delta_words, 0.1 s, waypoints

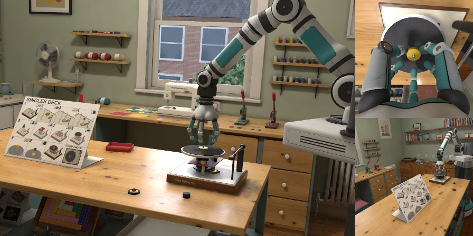R 128 370 1593, 0 100 0, 29 0 -96, 52, tips 0 -34 146, 32 -10 146, 20 27 147, -20 27 147, -32 -10 146. Base. Camera 538, 1 17 98, 100 -5 0

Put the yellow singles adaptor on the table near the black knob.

R left 1 down 21 tipaway 0 close 1t500500500i499500500m499499500r500499500l500500500 B500499500
